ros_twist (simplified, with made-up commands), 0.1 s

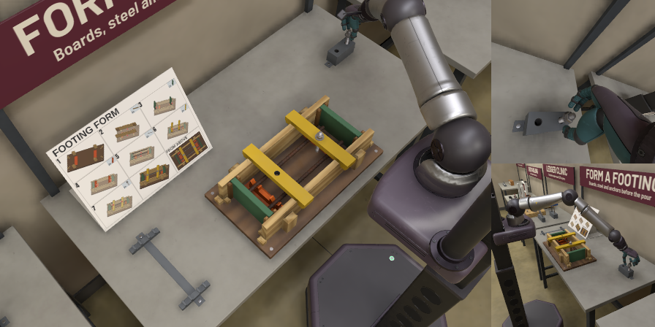R 646 -432 919, 0 0 -100, 86 -50 0, 37, tips 15 20 124, 24 73 125, 6 73 126, -10 40 66, -22 39 60. Base. Camera -46 713 2154, 38 -35 -85, -69 -72 -1

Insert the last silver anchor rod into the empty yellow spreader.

twist: {linear: {x: 0.000, y: 0.000, z: 0.000}, angular: {x: 0.00, y: 0.00, z: 0.00}}
gripper: {position: 0.030}
thumb: {thumb_x: -0.001, thumb_y: 0.066, thumb_z: -0.008}
index: {index_x: 0.000, index_y: -0.064, index_z: -0.007}
middle: {middle_x: 0.000, middle_y: -0.071, middle_z: 0.000}
ring: {ring_x: 0.000, ring_y: 0.000, ring_z: 0.000}
little: {little_x: 0.000, little_y: 0.000, little_z: 0.000}
cmd_vel: {linear: {x: 0.000, y: 0.000}, angular: {z: 0.00}}
